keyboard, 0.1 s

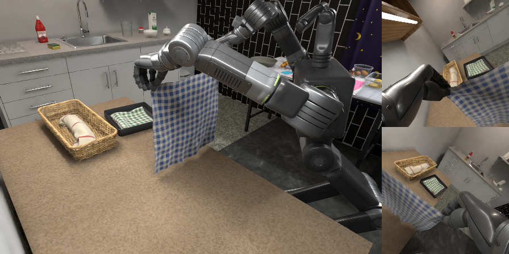R 110 255 888, -8 100 -3, -79 -4 61, 0, tips 14 39 125, 21 49 125, 4 47 126, -13 47 122, -28 49 110. L -104 255 688, -20 93 30, 71 35 -61, 0, tips 12 -39 125, 20 -50 126, 4 -48 126, -13 -47 122, -28 -49 109. Base. Camera 603, 2 50 87, 100 -4 0

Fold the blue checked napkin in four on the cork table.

R> a3 f7 w4 e1 L> a3 f8 w4
